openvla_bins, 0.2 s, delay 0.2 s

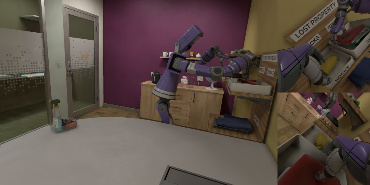R 933 -123 1473, 13 95 27, 39 -30 87, 66, tips 14 7 125, 21 87 126, 4 87 125, -13 87 122. L 874 -260 1686, 9 99 10, -73 -1 69, 47, tips 15 -16 124, 21 -78 125, 4 -78 125, -12 -78 122. Base. Camera 617, 4 -97 -22

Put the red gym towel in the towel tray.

127 117 124 129 128 127 175 128 128 128 128 128 128 128 128 128 128 128 128 128 128 128 128 128 128 124 128 128 128 128 128 128 128 128 128 128 128 128 128 128 128
